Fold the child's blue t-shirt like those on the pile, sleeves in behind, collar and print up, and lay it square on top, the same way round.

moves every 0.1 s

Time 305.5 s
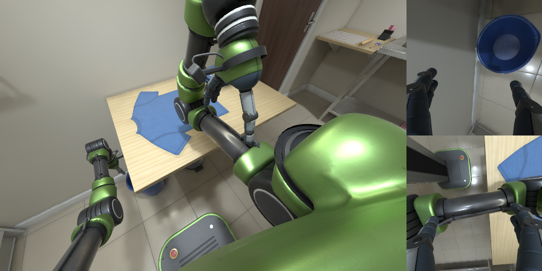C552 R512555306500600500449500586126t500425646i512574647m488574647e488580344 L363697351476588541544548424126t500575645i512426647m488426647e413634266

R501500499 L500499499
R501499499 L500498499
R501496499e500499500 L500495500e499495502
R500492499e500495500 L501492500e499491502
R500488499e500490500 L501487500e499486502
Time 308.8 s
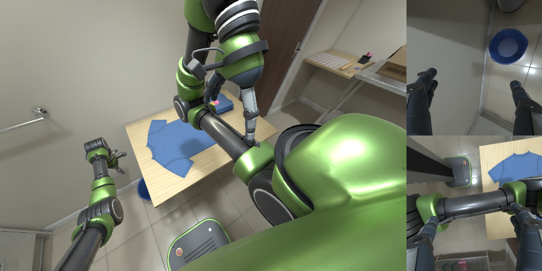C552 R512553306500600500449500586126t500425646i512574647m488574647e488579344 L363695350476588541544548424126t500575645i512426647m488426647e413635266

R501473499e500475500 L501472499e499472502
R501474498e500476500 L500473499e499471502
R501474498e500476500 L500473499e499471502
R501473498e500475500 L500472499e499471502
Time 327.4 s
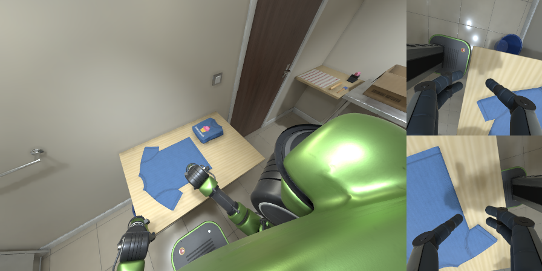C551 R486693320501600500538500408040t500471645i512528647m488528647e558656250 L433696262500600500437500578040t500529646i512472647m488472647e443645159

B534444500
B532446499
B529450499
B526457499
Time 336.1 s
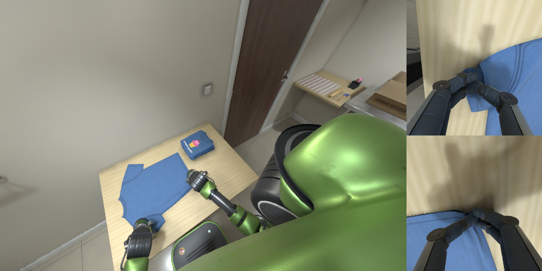C551 R485715322500600499547499412000t500496640i512506644m488508645e559656252 L430714262500600500441500581000t500498639i512499643m488498643e449646163

R500494501 L499489502m500516491
R499493501 L499489502t500484490
R499494501 L499490502
R500495501 L499491502
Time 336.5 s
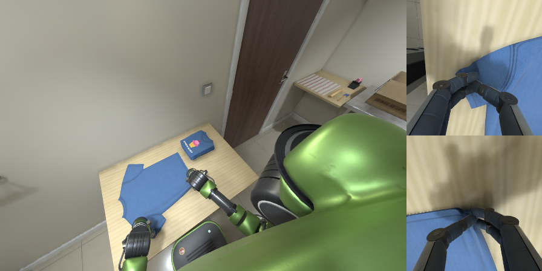C551 R484713322500600500547500412000t500496640i512506644m488508645e559656252 L430711263500600500441500581000t500498639i512499643m488498643e450646164

R500497500 L500494501
R500498500 Lt500483489
hold
Lt500488493i500512494m500512494
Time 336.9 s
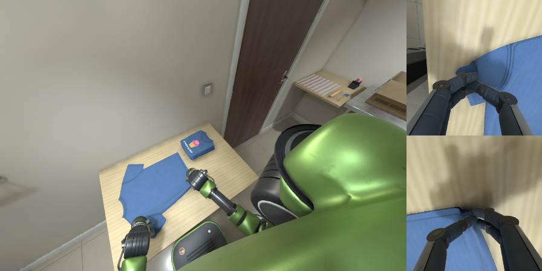C551 R484712322500600500547500412000t500496640i512506644m488508645e559656252 L430709263500600500441500581000t500498639i512498644m488498644e450646164

Lt500494496i500508496m500508496
Lt500499499i500503499m500503499
Lt500505502i500498501m500498501
Lt500509504i500495502m500495502
L500499499m500495502
hold
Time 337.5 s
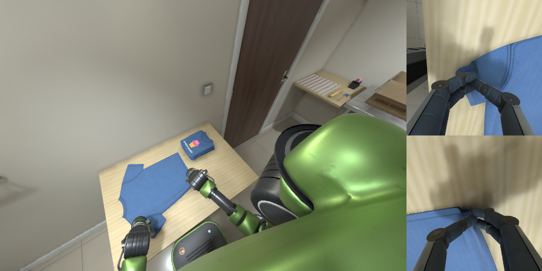C551 R484712322500600500547500412000t500496640i512506644m488508645e559656252 L430709263500600500441500581000t500505642i512494646m488494646e450646164

Lm500499501
Lt500490495i500508496m500508496
Lt500501501i500501501m500503500
Lt500502503i500500502
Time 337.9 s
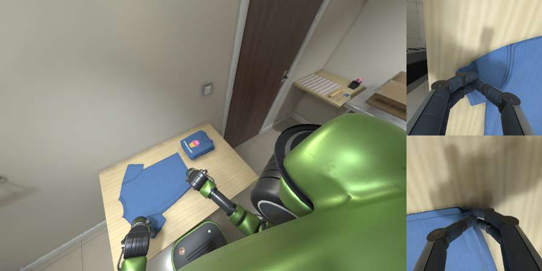C551 R484712322500600500547500412000t500496640i512506644m488508645e559656252 L430709263500600500441500581000t500505642i512495645m488495645e450646164

Lt500503503m500500502
Lt500506502i500494501m500494501
L501500500t500505500i500494500
L501501500499500500500t500506500i500493500m500493500
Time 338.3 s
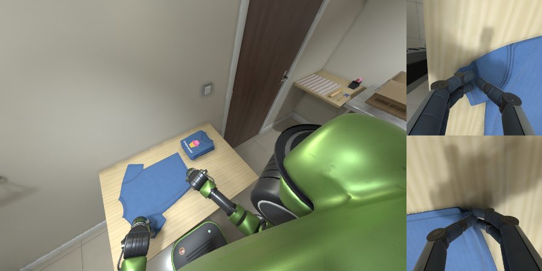C551 R484712322500600500547500412000t500496640i512506644m488508645e559656252 L430709263500600500441500581003t500511645i512491647m488491647e450646164

L502501500t500503500
L502501501t500504501i500495500m500495500
L502501501t500503500
L502502501499501499500t500505500i500495500m500495500
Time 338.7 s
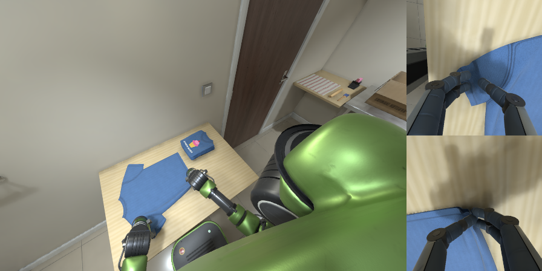C551 R484712322500600500547500412000t500496640i512506644m488508645e559656252 L430710263500600499441501581013t500516646i512485647m488486647e449646164

L503502501
L503502501499500499500t500505500i500495500m500495500
hold
L503501500499500500500t500505500i500495500m500495500
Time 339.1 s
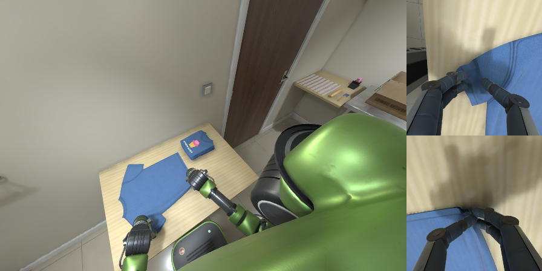C551 R484712322500600500547500412000t500496640i512506644m488508645e559656252 L431710264501600498441502581024t500521646i512480647m488480647e449647165

L503501500499500500500
L503502501499500499500t500505500i500495500m500495500
L502502501499500499500
Lt500505500i500495500m500495500
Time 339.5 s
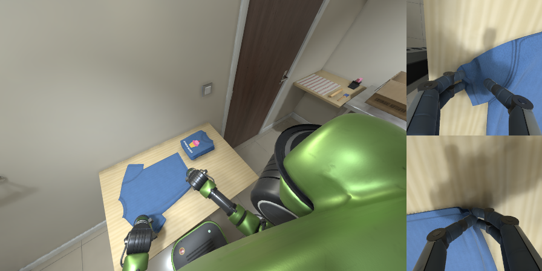C551 R484712322500600500547500412000t500496640i512506644m488508645e559656252 L432711264502600497441504581034t500526646i512475647m488475647e448647166

L502500501499500500500
L502501500
L501503500
L500505500
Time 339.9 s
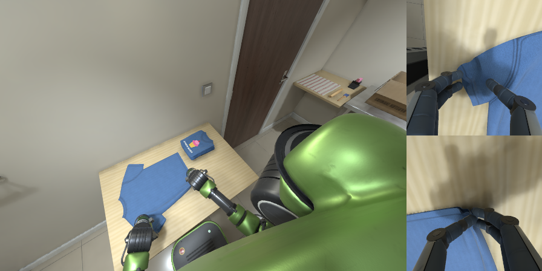C551 R484712322500600500547500412000t500496640i512506644m488508645e559656252 L433712264502600496442504581041t500530646i512472647m488472647e448647166

L500506500
L500507500
L501507499
L500507500
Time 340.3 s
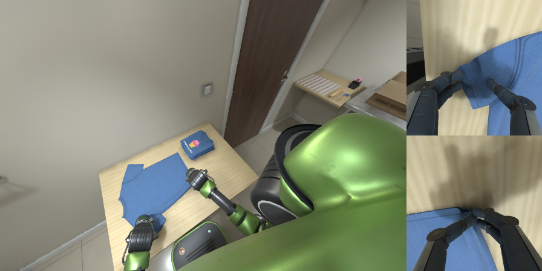C551 R484712322500600500547500412000t500496640i512506644m488508645e559656252 L432714264502600496441504581041t500530646i512472647m488472647e448648167

L500507500
L500505500
hold
Li500500499
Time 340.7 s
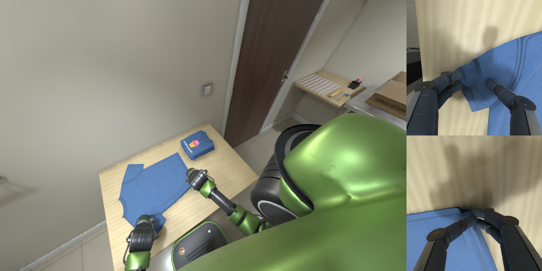C551 R484712322500600500547500412000t500496640i512506644m488508645e559656252 L432715264502600496441504581040t500529645i512472647m488472647e447648167

hold
L501502499
hold
Lm500501499
L500502500t500495499i500504500m500505499
Lt500488497i500509498m500510498
L499502501499500499500t500479493i500516496m500516496
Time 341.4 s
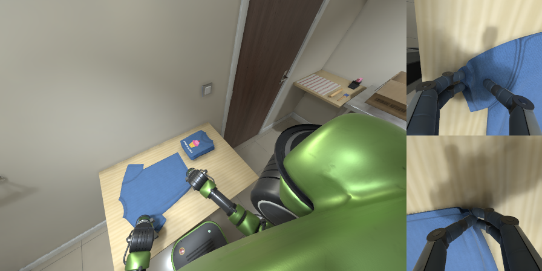C551 R484712322500600500547500412000t500496640i512506644m488508645e559656252 L432715264502600496441504581026t500521643i512477645m488479645e448648167

L499501502t500472488i500522492m500522492
L498500502t500481492i500517495m500517494
L498500502t500494499i500508499m500508499
L498500502t500501504i500501502m500502502
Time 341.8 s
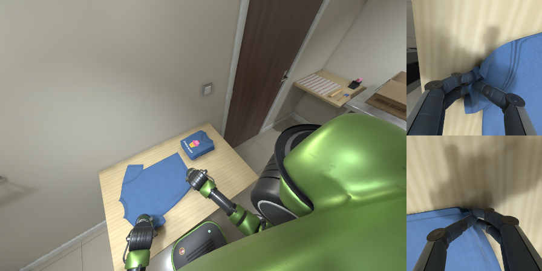C551 R484712322500600500547500412000t500496640i512506644m488508645e559656252 L432716265502600496441505581000t500506638i512491642m488491643e448648168

L499500502t500502503i500500501m500501501
L499500502t500505503i500498501m500498501
L499500502499500499500t500507504i500496503m500496502
L498500503t500509504i500494503m500493503
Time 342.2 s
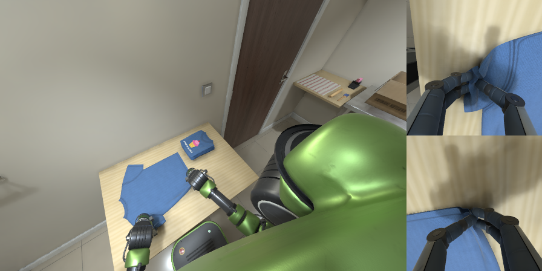C551 R484712322500600500547500412000t500496640i512506644m488508645e559656252 L431716266503600495442506581005t500511643i512488645m488489645e449649169

Lm500495502
L498501502t500500501i500501500m500502500
L498501502499500499500t500493498i500507498m500508498
L498501502t500484493i500514495m500515494
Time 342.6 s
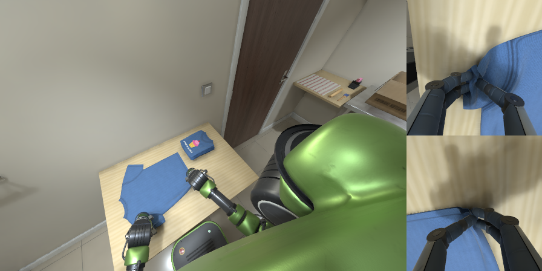C551 R484712322500600500547500412000t500496640i512506644m488508645e559656252 L430716267504600495442507581001t500509643i512490645m488490645e450649170

L498501502498500499500t500477487i500520491m500520491
L498501502i500517492m500517492
L498500503t500481489i500517492m500517492
L499500502499500499500t500479487i500518491m500518491
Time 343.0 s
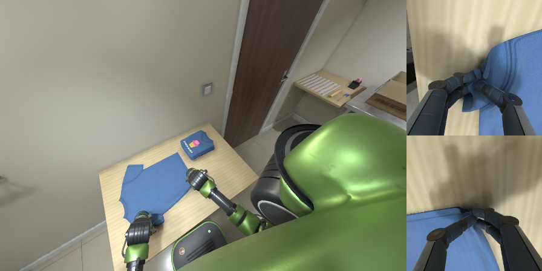C551 R484712322500600500547500412000t500496640i512506644m488508645e559656252 L430716268504600493442508581000t500506641i512493644m488493644e450650172

hold
L500500500499500499500m500519491
L500500500
hold
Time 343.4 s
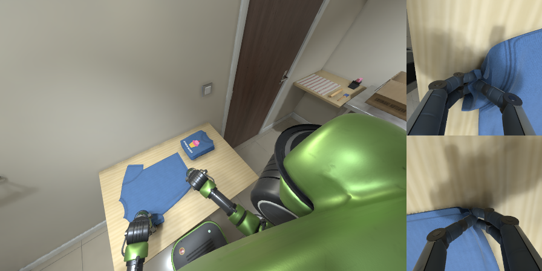C551 R484712322500600500547500412000t500496640i512506644m488508645e559656252 L430716268505600492442510581000t500506641i512493644m488494644e451651173

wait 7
L500499499
R501497499 L501492499499500500500
R501495498499500499500 L501484498
R502494498498500499500 L501478498498500499500
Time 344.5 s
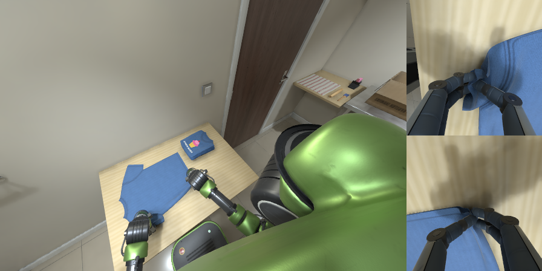C551 R484712322500600499547499412000t500496640i512506644m488508645e559656252 L430714268505599491442510581000t500506641i512493644m488494644e451651173

R501493499497500498500 L500476499
R501493500497500498500 L499476501498500498500
R500493500497500498500 L499477503
R500494500 L497477504498500499500
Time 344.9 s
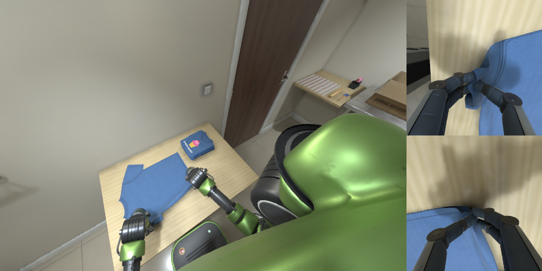C551 R485709322502600496547496412000t500496640i512506644m488508645e557656253 L430706268507599490442513580000t500506641i512493644m488494644e451651175

R500494501497500498500 L496478505498500499500
R499494502 L495479507498500499500
R499493503497500498500 L494481509498500499500
R498494503 L493481511498500499500
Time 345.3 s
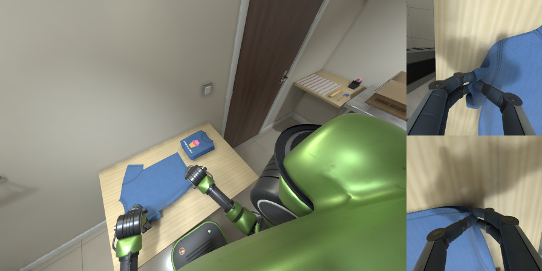C551 R484707322504600493547492412000t500496640i512506644m488508645e555657254 L428699270508599487442515580000t500506641i512493644m488494644e451653179

R498494504497500498500 L492483512498500499500
R497495504 L491484514498500498500
R497496505497500498500 L490486515498500498500
R496496506 L489487516498500499500
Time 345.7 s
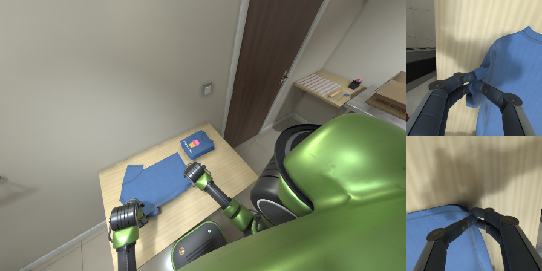C551 R483706324506599490547489412000t500496640i512506644m488508645e552658257 L425694274510598485442518580000t500506641i512493644m488494644e451656187

R496497507497500498500 L488489518498500499500
R495497508 L487490519498500499500
R495498508497500498500 L486492520498500499500
R495498508 L486493521498500499500
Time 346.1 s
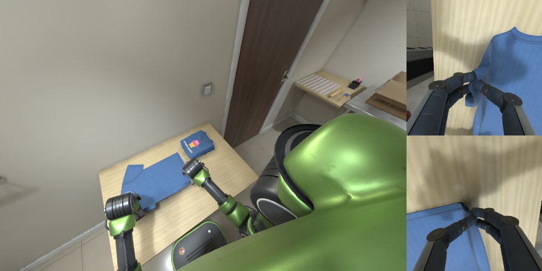C551 R482705326508599487547485413000t500496640i512506644m488508645e548658260 L421691280511598483443520579000t500506641i512493644m488494644e449658197

R495498508497500498500 L485495522498500499500
R495499509 L485497523
R494499509498500498500 L485499523499500499500
R494500509498500499500 L485501523499500499500
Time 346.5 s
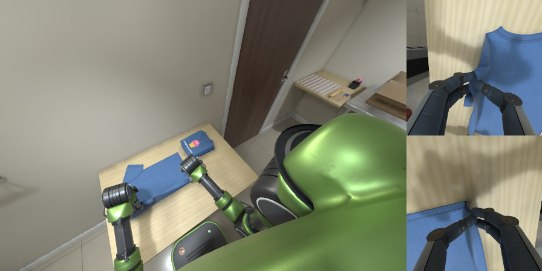C551 R480705329510598485546482413000t500496640i512506644m488508645e544659263 L416690288512597481443523579000t500506641i512493644m488494644e446659208

R494500509497500499500 L484502522498500499500
R494501509497500499500 L485504522
R494502509498500498500 L485506522498500499500
R495502508498500498500 L486508521
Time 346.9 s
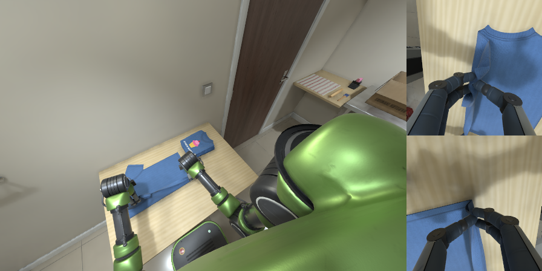C551 R478705332512598481546478414000t500496640i512506644m488508645e540659267 L411691295514597478443525578000t500506641i512493644m488494644e443659217

R495503508498500498500 L486509520499500499500
R495503508497500499500 L487511519499500499500
R495503507498500499500 L488511517499500499500
R497502505 L492508512
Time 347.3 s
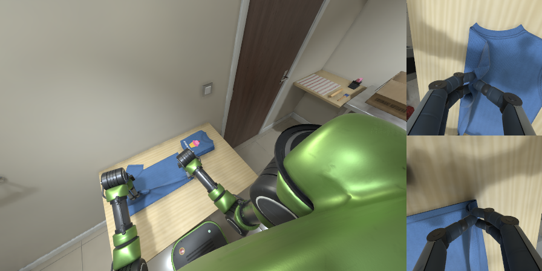C551 R476706335513597479545475415000t500496640i512506644m488508645e537659271 L406694302515596477444528578000t500506641i512493644m488494644e440658224

hold
L499501501500500500500
R501499499500500500500
hold
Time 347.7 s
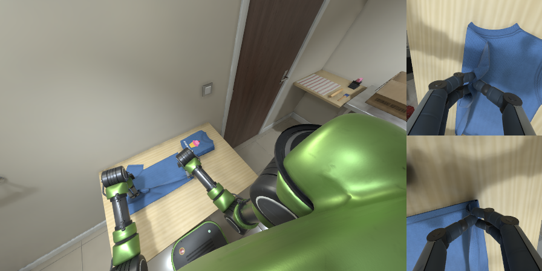C551 R476707336514597478545474415000t500496640i512506644m488508645e536659271 L405696304515596476444528578000t500506641i512493644m488494644e439658226

hold
hold
hold
hold
L501499499
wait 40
R501500497 L503498496
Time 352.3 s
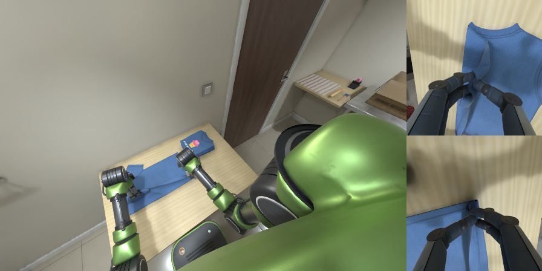C551 R476707336514597478545474415000t500496640i512506644m488508645e536659271 L405696304515596476444528578000t500506641i512493644m488494644e439658226

R502500495 L505497492
R504500493501500501500 L508496488501500501500
R505499493502500501500 L509496485
R506499492503500501500 L511495484502500501500
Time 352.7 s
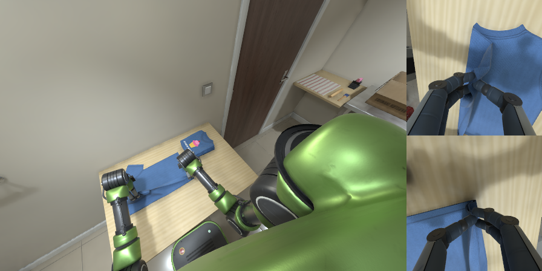C551 R477707334513597479546476414000t500496640i512506644m488508645e538659270 L408695300515596477444527578000t500506641i512493644m488494644e440658222

R506500491502500501500 L512495482502500501500
R506500490502500502500 L513495481
R507500490502500502500 L513495480502500501500
R507500489503500502500 L514495480
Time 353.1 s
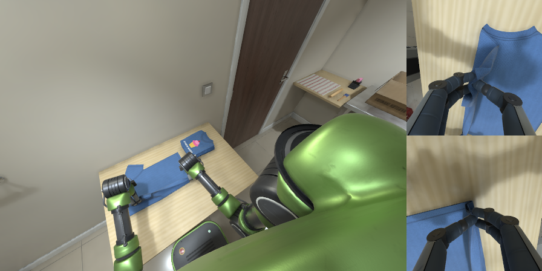C551 R479707331511598482546479414000t500496640i512506644m488508645e541659266 L411693294514597480443525579000t500506641i512493644m488494644e443659215

R507500490 L514494480502500501500
R507500489502500501500 L513494481
R506500490502500502500 L513495481502500501500
R506500491502500502500 L512495482
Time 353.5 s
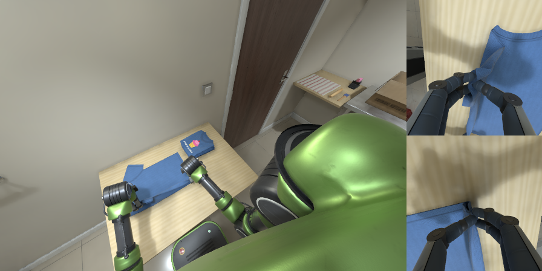C551 R481707328510598484546482413000t500496640i512506644m488508645e545659263 L416691288513597482443522579000t500506641i512493644m488494644e446659208

R505500492502500501500 L511496483501500501500
R505500492502500501500 L510496485501500501500
R504500493502500501500 L508497488501500501500
R503500496 L504500494
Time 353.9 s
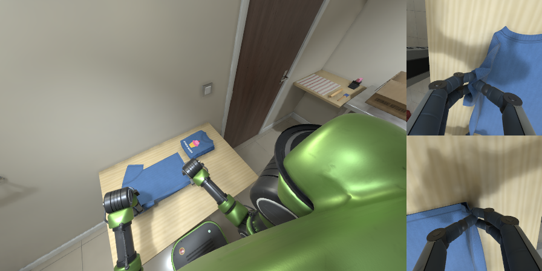C551 R482707326508599487547484413000t500496640i512506644m488508645e548659260 L419690284511598483443521579000t500506641i512493644m488494644e448659202

R501500499500500500500 L500503500500500500500
R499501502499500499500 L497506504499500499500
R498501503498500499500 L495507507
R498502503498500498500 L494508509498500499500
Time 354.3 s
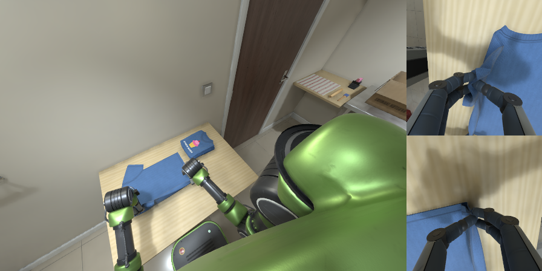C551 R482708327509599486546483413000t500496640i512506644m488508645e548659260 L418692285512598482443522579000t500506641i512493644m488494644e448659203

R498502503498500498500 L493509510
R498502504498500498500 L493510510498500499500
R498502504497500499500 L492511511
R498503504497500498500 L492512512498500499500
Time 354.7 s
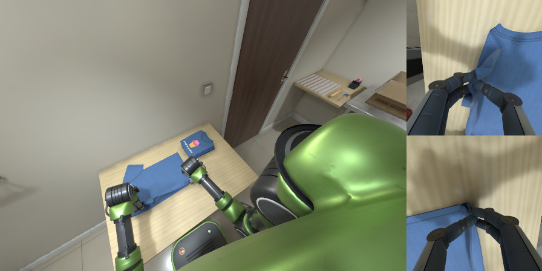C551 R481709328511598483546479414000t500496640i512506644m488508645e545659262 L415696289513597480443524579000t500506641i512493644m488494644e446659207

R497503504497500498500 L492512512498500499500
R497502504497500498500 L492512513498500499500
R497502504497500498500 L491512513498500499500
R497502504497500498500 L491512513
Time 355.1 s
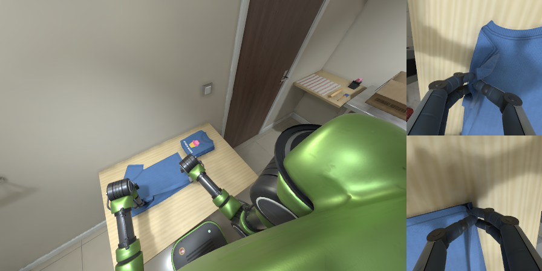C551 R480710329514597479545475414000t500496640i512506644m488508645e542659265 L412700293515596477443527578000t500506641i512493644m488494644e444659213

R497502505 L491513513499500499500
R498503505497500498500 L491513513499500498500
R497502505 L491513512498500498500
R497503504497500498500 L492512512498500499500
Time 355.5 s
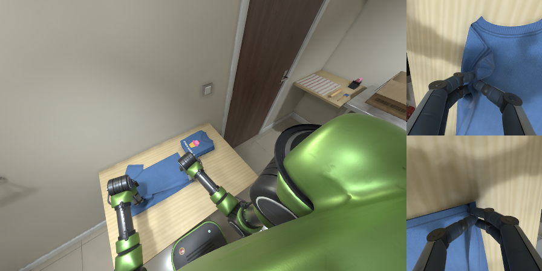C551 R479711331515596476545472415000t500496640i512506644m488508645e539659268 L409705298517595475444530577000t500506641i512493644m488494644e442659218

R497503504 L492511512498500499500
R498502504497500498500 L492510511498500499500
R498502504 L493510510
R498502503498500499500 L493509509499500499500
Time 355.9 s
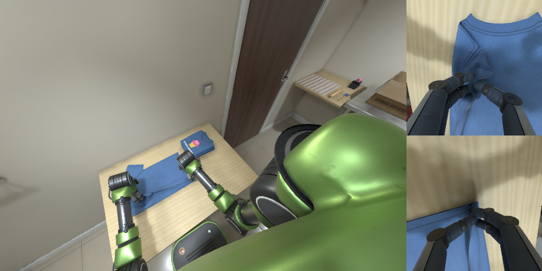C551 R478712333517595473544468416000t500496640i512506644m488508645e537659271 L406708302518595473444532577000t500506641i512493644m488494644e440658223

R498502503498500499500 L494509509499500499500
R498501502498500499500 L495508508499500499500
R499501502498500499500 L496507507
hold
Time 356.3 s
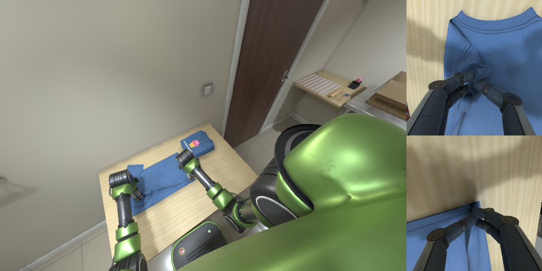C551 R478712333519594471544466417000t500496640i512506644m488508645e535659272 L405711304519594472445534576000t500506641i512493644m488494644e438658227

L499501502
hold
hold
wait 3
L500500499499500500500
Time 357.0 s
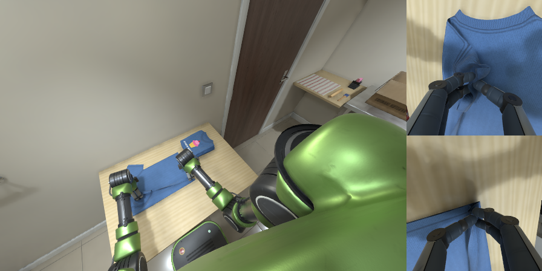C551 R478712334519594471544466417000t500496640i512506644m488508645e535659273 L404711305519594472445534576000t500506641i512493644m488494644e438657228

hold
R501499499
hold
hold
hold
R500499499
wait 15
R500499500502500501500t500517490i500484492m500482491 L500499500502500501500t500481489i500516493m500516492
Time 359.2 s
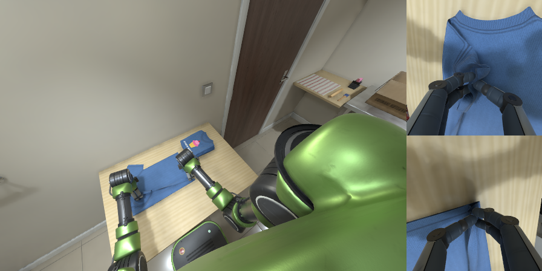C551 R477712333519594471544466417000t500496640i512506644m488508645e535659273 L404712305519594471445535576000t500506641i512493644m488494644e438657228

R500499501504500502500t500507497i500494497m500492496 L499498501504500502500t500492497i500507498m500507497
R499499502506500504500t500494503i500505501m500503500 L499498502506500504500t500505502i500496501m500496501
R499499501506500504500t500487505i500511503m500509502 L499498502507500504500t500511504i500490502m500490502
R499499501506500504500t500484505i500512502m500510502 L499499502507500504500t500513504i500489502m500488502
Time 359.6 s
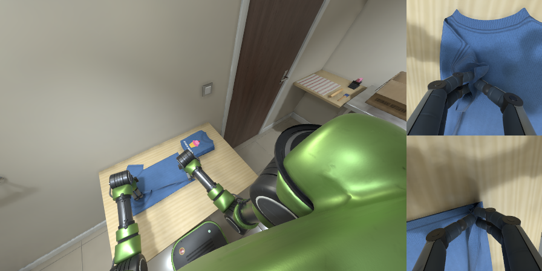C551 R477712334516596476545471415003t500491643i512510645m488511645e537659271 L404711305516596476444529578003t500510643i512490645m488490645e439658226

R499499502506500504500t500489503i500508502 L499499502506500504500
R499499502506500504500t500494501i500505501m500505501 L498500502506500504500t500506501i500495501
R499499502507500504500t500497500i500504500m500504500 L498499502506500505500t500504500i500496500m500497500
R498499502507500504500t500497500i500504500m500504500 L498499502506500505500t500504500i500496500m500497500
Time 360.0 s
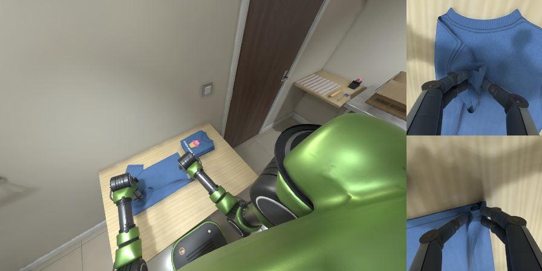C551 R476712335511598483546479414023t500479646i512519647m488519647e539659268 L403711307511598483443520579022t500521646i512481647m488481647e440658222

R498498502507500504500 L499499502506500504500m500497500
R499499502506500504500t500496500i500504500m500504500 L499499502507500504500t500503500i500496500m500496500
R499499502506500505500 L499499502507500504500t500503500i500496500m500496500
R499499502506500505500t500496500i500504500m500504500 L499500501506500504500t500504500i500495500m500495500
